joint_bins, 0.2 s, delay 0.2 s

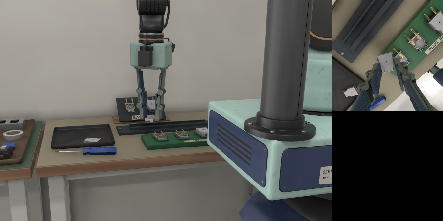R joints -59 40 -43 112 39 44 27, 445 192 933, 0 1 -100, -55 -83 -1, 29. Torso joints 408. Base. Camera -486 393 1179, 94 -24 -25, -25 -97 1

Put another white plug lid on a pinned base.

145 121 140 140 120 117 82 39 128 128 128 128
